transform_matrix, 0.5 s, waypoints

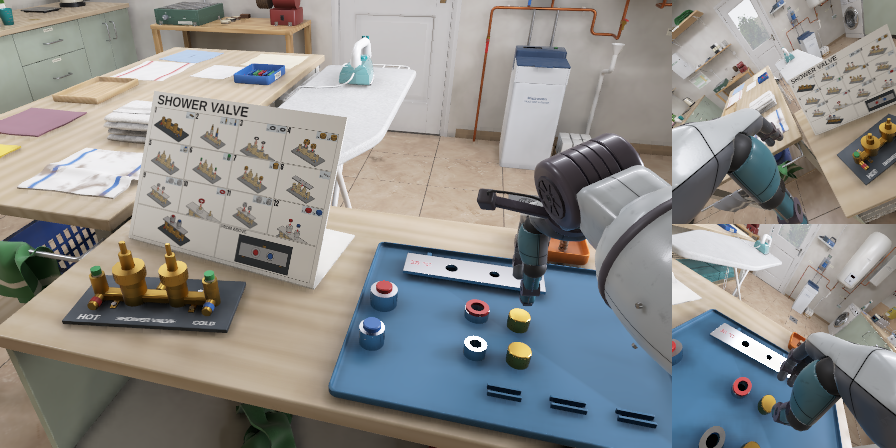R 806 -486 91, 0 0 -100, 99 -11 0, 37, tips 21 29 153, 33 86 155, 9 87 154. L 673 349 314, 0 0 -100, -100 0 0, 119, tips 21 14 152, 30 -130 154, 6 -130 154. Camera 165 -341 547, 84 19 -51, 22 -98 -1
right matrix: 0.106 0.994 0.004 0.806 0.994 -0.106 -0.001 -0.486 0.000 0.004 -1.000 0.091; gripper: 0.037; thumb: 0.021 0.029 0.153; index: 0.033 0.086 0.155; middle: 0.009 0.087 0.154
left matrix: 0.000 -1.000 0.000 0.673 -1.000 0.000 -0.001 0.349 0.001 0.000 -1.000 0.314; gripper: 0.119; thumb: 0.021 0.014 0.152; index: 0.030 -0.130 0.154; middle: 0.006 -0.130 0.154

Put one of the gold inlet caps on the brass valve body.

right matrix: 0.106 0.994 0.003 0.802 0.994 -0.106 -0.001 -0.484 0.000 0.003 -1.000 0.026; index: 0.033 0.087 0.155
left matrix: 0.000 -1.000 0.000 0.673 -1.000 0.000 0.000 0.349 0.000 0.000 -1.000 0.314
